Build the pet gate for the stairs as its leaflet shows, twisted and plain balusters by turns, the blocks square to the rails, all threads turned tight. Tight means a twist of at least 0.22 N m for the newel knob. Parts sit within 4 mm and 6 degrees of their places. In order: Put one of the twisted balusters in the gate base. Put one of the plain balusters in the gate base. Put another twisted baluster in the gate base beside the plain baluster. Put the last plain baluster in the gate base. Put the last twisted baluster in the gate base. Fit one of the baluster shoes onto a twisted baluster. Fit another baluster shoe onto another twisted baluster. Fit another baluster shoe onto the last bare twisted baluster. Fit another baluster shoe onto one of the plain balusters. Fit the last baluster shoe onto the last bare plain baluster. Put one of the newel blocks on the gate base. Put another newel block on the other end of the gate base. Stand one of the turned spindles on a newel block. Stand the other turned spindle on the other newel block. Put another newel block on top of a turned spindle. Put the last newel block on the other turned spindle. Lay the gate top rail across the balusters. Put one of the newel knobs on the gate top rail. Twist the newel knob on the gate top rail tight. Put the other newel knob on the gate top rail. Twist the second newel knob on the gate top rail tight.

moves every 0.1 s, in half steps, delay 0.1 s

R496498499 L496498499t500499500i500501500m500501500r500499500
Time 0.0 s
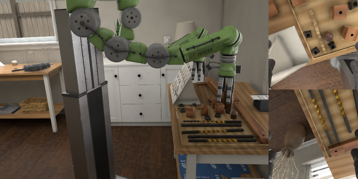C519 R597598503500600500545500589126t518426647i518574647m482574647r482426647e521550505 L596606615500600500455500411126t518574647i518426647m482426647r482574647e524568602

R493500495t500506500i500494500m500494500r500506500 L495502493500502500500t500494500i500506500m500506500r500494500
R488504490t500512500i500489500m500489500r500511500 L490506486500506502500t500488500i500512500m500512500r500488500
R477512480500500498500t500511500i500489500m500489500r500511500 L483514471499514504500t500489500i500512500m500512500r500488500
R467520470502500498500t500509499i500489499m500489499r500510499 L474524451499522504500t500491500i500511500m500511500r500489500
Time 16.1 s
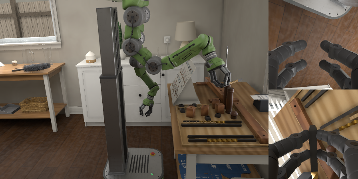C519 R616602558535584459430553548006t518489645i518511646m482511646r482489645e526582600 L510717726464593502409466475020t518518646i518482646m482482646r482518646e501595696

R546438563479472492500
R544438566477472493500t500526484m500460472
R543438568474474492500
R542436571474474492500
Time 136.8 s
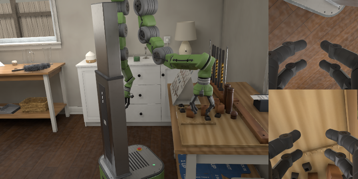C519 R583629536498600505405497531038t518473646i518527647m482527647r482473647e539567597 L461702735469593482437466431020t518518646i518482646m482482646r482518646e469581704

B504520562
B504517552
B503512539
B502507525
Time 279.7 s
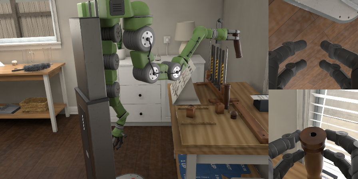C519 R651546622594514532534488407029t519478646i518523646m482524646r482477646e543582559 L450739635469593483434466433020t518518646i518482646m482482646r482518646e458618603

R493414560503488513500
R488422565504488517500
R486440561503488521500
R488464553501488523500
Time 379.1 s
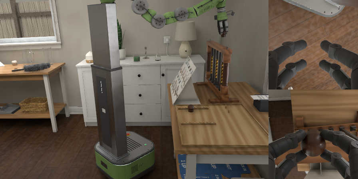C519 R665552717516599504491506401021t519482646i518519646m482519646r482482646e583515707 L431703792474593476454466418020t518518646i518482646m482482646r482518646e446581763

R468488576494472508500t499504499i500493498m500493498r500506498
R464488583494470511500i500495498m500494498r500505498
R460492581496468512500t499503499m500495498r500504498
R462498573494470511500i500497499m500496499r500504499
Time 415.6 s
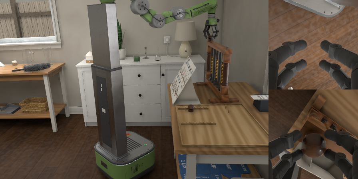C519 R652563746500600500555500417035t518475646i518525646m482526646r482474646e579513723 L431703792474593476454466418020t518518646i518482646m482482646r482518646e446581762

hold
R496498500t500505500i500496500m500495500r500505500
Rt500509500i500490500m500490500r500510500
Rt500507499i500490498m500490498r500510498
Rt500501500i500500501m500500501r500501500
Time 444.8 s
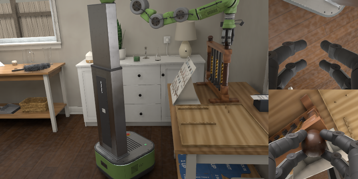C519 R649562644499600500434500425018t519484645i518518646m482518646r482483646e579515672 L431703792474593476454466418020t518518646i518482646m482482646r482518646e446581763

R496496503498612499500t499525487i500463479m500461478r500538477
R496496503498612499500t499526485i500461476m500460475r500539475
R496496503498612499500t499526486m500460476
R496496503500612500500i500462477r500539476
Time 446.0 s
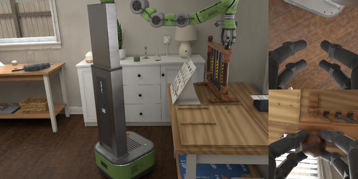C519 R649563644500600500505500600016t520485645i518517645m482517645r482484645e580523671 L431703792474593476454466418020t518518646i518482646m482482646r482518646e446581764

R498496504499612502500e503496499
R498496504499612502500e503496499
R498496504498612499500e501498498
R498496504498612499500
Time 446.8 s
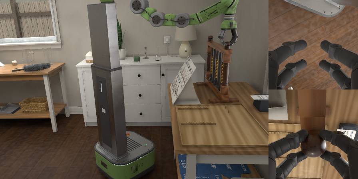C519 R648563644500600500599500487016t519485645i518517645m482517645r482484645e581524671 L430703792474593476454466418020t518518646i518482646m482482646r482518646e446580764

R499496502500612500500e501494498
R499496502500612500500i501463478m501462477r501538476
R497496501498612499500i501463479m501462478r501538477
R497496501498584499500
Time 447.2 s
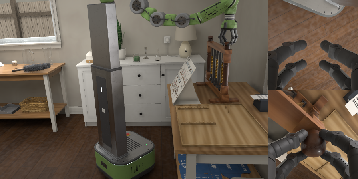C519 R649563644499600500557501418016t519485645i518517645m482517645r482484645e581524671 L430703792474593476454466418020t518518646i518482646m482482646r482518646e446580764

R497496501500540500500
Ri501464479m501462477r501538477
hold
Rt499524488i501465480m501463479r501536479
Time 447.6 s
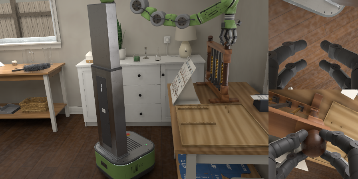C519 R649563644499600500532500405017t519484645i518517646m482518646r482483646e581525671 L431703792474593476454466418020t518518646i518482646m482482646r482518646e446580764

Rt499512495i501482493m501481492r501519492
Rt500499500i500499500m500499500r500501500
Ri500501500m500501500r500499500
Rt500499500i500501500m500501500r500499500
Rt500499500i500501500m500501500r500499500
Rt500497500i500502500m500502500r500498500
Rt499493500i500506500m500505500r500494500
Rt499492501i500507500m500506500r500493500
Rt499495501i500505500m500505500r500495500
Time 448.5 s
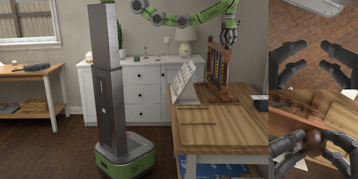C519 R649562644499600500533500405026t519479646i518521646m482522646r482478646e581525671 L431703792474593476454466418020t518518646i518482646m482482646r482518646e446580764

Ri500502500m500502500r500498500
R496496500500472500500
R496496500500426500500m500499500r500501500
R497498501501396498500
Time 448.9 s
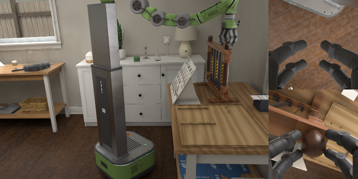C519 R649562644499600500540500408036t518474647i518526646m482526646r482474646e581525671 L431703792474593476454466418020t518518646i518482646m482482646r482518646e446580764

R496500503501388498500e494482503
R496498500500386500500 Le500502496
R495496502500386500500
R496498500500388500500
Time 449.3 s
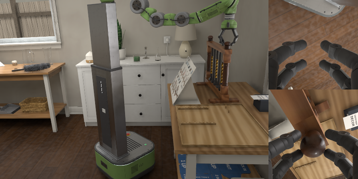C519 R649562644500600500593500464036t518474647i518526646m482526646r482475646e580521671 L431703792474593476454466418020t518518646i518482646m482482646r482518646e446580764

R497496501500388500500
R497498501500386500500
R497496501500386500500
R496498500502386501500
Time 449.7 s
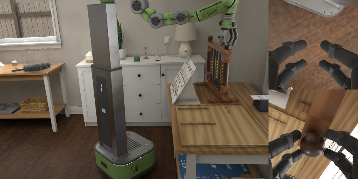C519 R649562644500600500589500545036t518474647i518526646m482526646r482475646e579518672 L431703792474593476454466418020t518518646i518482646m482482646r482518646e446581763

R496498500502388501500e496472500
R496498500500388500500 Le500500500
R496496500500386500500e497488501
R497498501500386500500e500500500
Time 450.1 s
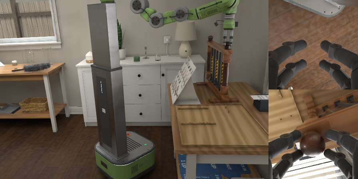C519 R649562644500600500527500596036t518474647i518526646m482525646r482475646e578513672 L431702792474593476454466418020t518518646i518482646m482482646r482518646e446580764

R497496501501388498500e500502500
R497498501500386500500
R496498500500386500500e500498500
R496496500500386500500e501504498
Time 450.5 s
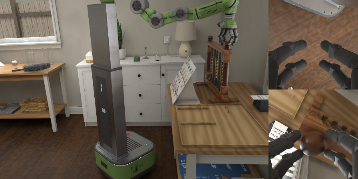C519 R649563644499600500446500584036t518474647i518526646m482525646r482475646e578512672 L431703792474593476454466418020t518518646i518482646m482482646r482518646e446581763

R496498500500386500500e501502498
R497496501500386500500e501500498
R497498501501388498500e501502498
R496498500501388498500e501498498
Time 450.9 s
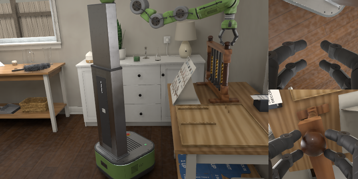C519 R649562644499600500401499517036t518474647i518526646m482525646r482475646e578513672 L431703792474593476454466418020t518518646i518482646m482482646r482518646e446581763

R496498500500386500500e501498498
R496496500500386500500e503502499
R497498501500386500500e503500499
R497498501500386500500e501500498
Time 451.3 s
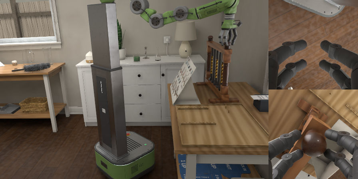C519 R649562644500600500421500438036t518474647i518526646m482525646r482475646e578513672 L431703792474593476454466418020t518518646i518482646m482482646r482518646e446581763

R496498500500386500500
R496498500500416500500
R496496500500460500500
hold
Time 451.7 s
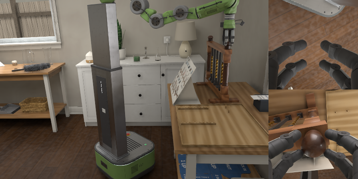C519 R649563644500600500485500401036t518474647i518526646m482525646r482475646e578511672 L431703792474593476454466418020t518518646i518482646m482482646r482518646e446581763

hold
hold
Rt500506500i500495500m500494500r500506500
Rt500510500i500490500m500490500r500510500
Rt500508498i500488497m500488497r500512497
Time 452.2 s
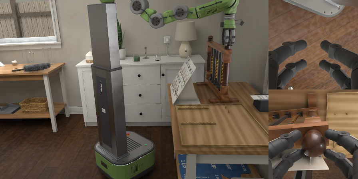C519 R649562644499600500490500401034t518475647i518525646m482524646r482476646e578511672 L431703792474593476454466418020t518518646i518482646m482482646r482518646e446581763

Rt500501500i500499500m500501500r500501500
Rt500507497i500491497m500489496r500511496
Rt500519492i500475489m500473488r500527488
Rt500529485i500461478m500459477r500540477
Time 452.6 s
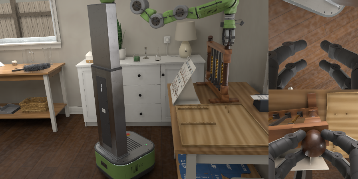C519 R649563644499600500490500401021t518482646i518519646m482520646r482481646e578511672 L431703792474593476454466418020t518518646i518482646m482482646r482518646e446581763

Rt500529485i500461477m500458475r500541475
R497496501501530498500t499524488i500465481m500463479r500537479
R496496503501574498500t498517492i500473487m500470485r500530485
R496496503500604500500t498518492i500472486r500531485
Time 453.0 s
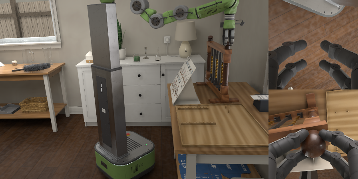C519 R649563644500600500475500403015t520486645i518516645m482518645r482483646e578512672 L431703792474593476454466418020t518518646i518482646m482482646r482518646e446581763

R496496503500612500500t498520490i500469483m500466482r500534481
R496496503500612500500t498523488i500466481m500463479r500537479
R496496503498614499500t498524487i500465479m500462477r500538477
R496496503498614499500t498523488i500465480m500462478r500538478
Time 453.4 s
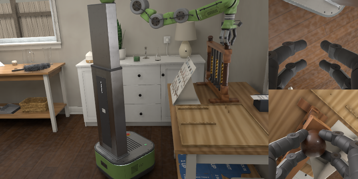C519 R649563644499600500412500452015t520486645i518516645m482518646r482483646e579516672 L431702792474593476454466418020t518518646i518482646m482482646r482518646e446581763

R496496503500614500500m500463479r500537478
R496496503500614500500i501466481m501464480r501536480
R496496503498612499500
R498496504498612499500
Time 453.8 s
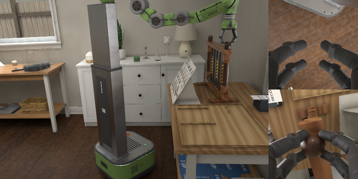C519 R649563644500600500406500533015t520486645i518516645m482518646r482483646e580520671 L431702792474593476454466418020t518518646i518482646m482482646r482518646e446581763

R498496504500614500500
R498496504500614500500
R498496504500614500500t498522489i501467482m501464480r501536480e504500497
R498496504500612500500e501494498
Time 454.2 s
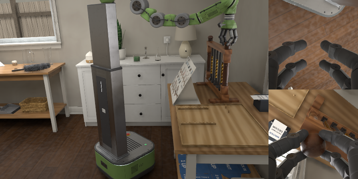C519 R648563644500600500461500592015t520486645i518516645m482518645r482483646e580524671 L431703792474593476454466418020t518518646i518482646m482482646r482518646e446581763

R499496502500612500500
R499496502499614502500e504498497
R499496502499614502500e503494499
R499496502498612499500i501467482m501464480r501535480e499492502
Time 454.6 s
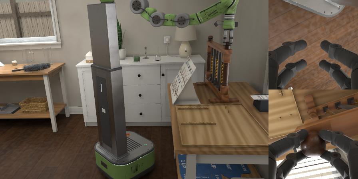C519 R648563644499600500542500591015t520485645i518516645m482517645r482483646e581524671 L430703792474593476454466418020t518518646i518482646m482482646r482518646e446580764

R499496502498612499500t498522489i501468482m501465480r501535480 Le500502496
R499496502500614500500i501468482m501465481r501535480e502498496
R497496501500614500500i501468483m501465481r501535481e502496496
R497496501500614500500i501468483m501465481r501535481
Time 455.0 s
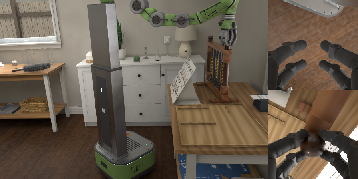C519 R649563644500600500595500530015t520485645i518516645m482517645r482482646e581524671 L431703792474593476454466418020t518518646i518482646m482482646r482518646e446581764

R497496501500612500500i502468482m502465481r502535480e500496500
R497496501500594500500i502468482m502465481r502535480 Le500502496
R497496501500564500500i502468482m502466481r502535480
R497496501500544500500t498521489i502468482m502466481r502535480e501496498
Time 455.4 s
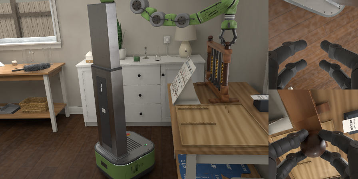C519 R649563644499600500591501459015t520485645i518516645m482517645r482482646e581524671 L431703792474593476454466418020t518518646i518482646m482482646r482518646e446580764

R497496501500538500500t498518492i502472486m502469485r502531484
R496496503498538499500t498515493i502476489m502473487r502527487
R496496503498536499500t498514494i502478490m502474488r502526488
R497496501501536498500i502478490m502474488r502527487
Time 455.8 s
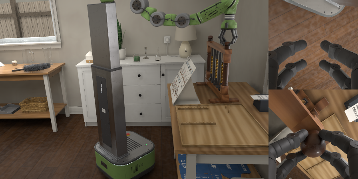C519 R649563644500600499576500434015t520485645i518516645m482518646r482482646e581524671 L431703792474593476454466418020t518518646i518482646m482482646r482518646e446580764

R497496501501536498500t498517492i502474487m502471485r502530484
R496496503500538500500t498520490i502471485m502468483r502534482
R496496503500538500500t498518492i502473487m502470485r502531484
R496496503500536500500t498516493i502476489m502473487r502529486
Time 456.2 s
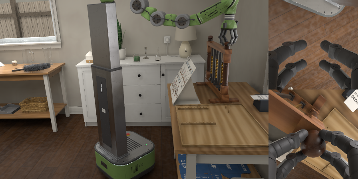C519 R649563644500600500555500416015t520485645i518516645m482517646r482482646e581525671 L431703792474593476454466418020t518518646i518482646m482482646r482518646e446580764

R496496503500536500500t498518491i502473486m502469484r502531484
R496496503500528500500t498516492i503475488m503472486r503529485
Rt498518491i503473486m503469484r503532483
Rt498521490i503469484m503466482r502535481
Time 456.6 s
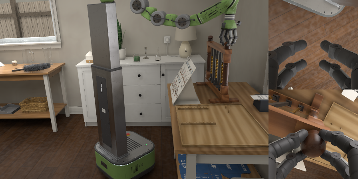C519 R649563644500600500535500406015t520485645i518516645m482518646r482482646e581526671 L431703792474593476454466418020t518518646i518482646m482482646r482518646e446580764

R496496503500500500500t498522489i503467482m502464480r502537479
Ri503467482m503464480r503537479
Rt498521490i503469483m503466482r503534481
Rt499510496i501484494m501483493r501518493
Rt500499500i500500501m500499500r500500501
Ri500501500m500501500r500499500
Rt500499500i500501500m500501500r500499500
Rt500498499i500501499m500501499r500499499
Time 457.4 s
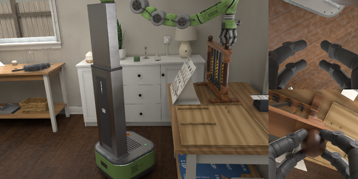C519 R649563644500600500534500406019t520484646i518518646m482520646r482481647e581526671 L431703792474593476454466418020t518518646i518482646m482482646r482518646e446580764

Rt500497499i500502499m500502499r500498499
R496498500t499492501i500506500m500505500r500495500
Ri500507500m500505500r500494500
Ri500506501m500504501r500496501
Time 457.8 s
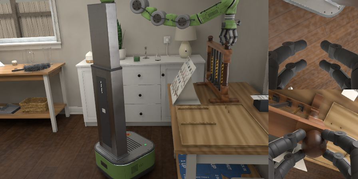C519 R649563644499600500535500406025t520480645i518521645m482523646r482478646e581526671 L431703792474593476454466418020t518518646i518482646m482482646r482518646e446580764

Ri500502501m500501501
R496498500500472500500t499499500
R496498500500426500500m500499500
R496498500500396500500e495484502
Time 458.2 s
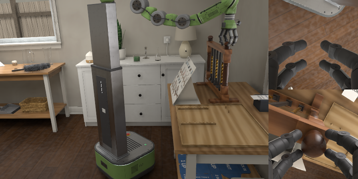C519 R649563644499600500542500409035t519475646i518526647m482526647r482474647e581526671 L431703792474593476454466418020t518518646i518482646m482482646r482518646e446580764

R497496501501388498500 Le499504493
R496496503501386498500
R496498500500386500500
R496496500500386500500
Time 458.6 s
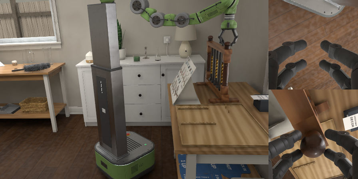C519 R649563644500600500594500466035t518475646i518526647m482526647r482474647e580523671 L431703792474593476454466418020t518518646i518482646m482482646r482518646e446581763

R496498500502386501500
R497498501500388500500e497474501
R497496501500388500500 Le500500500
R495498502500386500500
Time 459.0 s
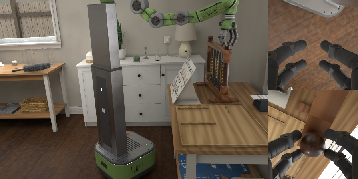C519 R649563644500600500588500547035t518475646i518526647m482526647r482474647e579519672 L431703792474593476454466418020t518518646i518482646m482482646r482518646e446580764

R496498500500386500500
R496496500500386500500
R497498501500388500500
R497498501500388500500e500490500
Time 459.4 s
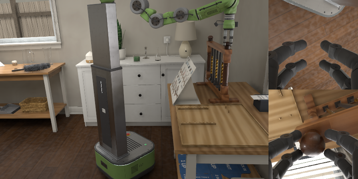C519 R649563644500600500524500597035t518475646i518526647m482526647r482474647e578514672 L431703792474593476454466418020t518518646i518482646m482482646r482518646e446581763

R497496501500386500500e501498498
R496498500500386500500
R496498500500386500500e501498498
R496498500500386500500e501502498
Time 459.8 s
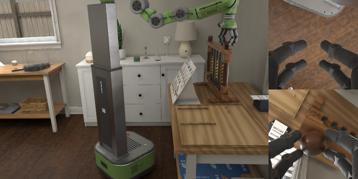C519 R649563644500600500445500583035t518475646i518526647m482526647r482474647e578513672 L431703792474593476454466418020t518518646i518482646m482482646r482518646e446581763

R497498501500388500500e501502498
R497498501500388500500e501500498
R496498500500386500500e501500498
R496496500502386501500e501500498
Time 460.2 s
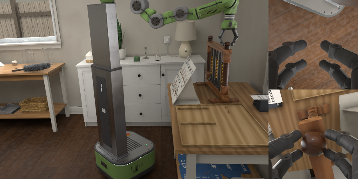C519 R649563644500600500401500515035t518475646i518526647m482526647r482474647e578513672 L431703792474593476454466418020t518518646i518482646m482482646r482518646e446581763

R496496500502386501500e501500498
R497498501501386498500e500500500
R497498501501386498500e500500500
R496498500500386500500e500500500
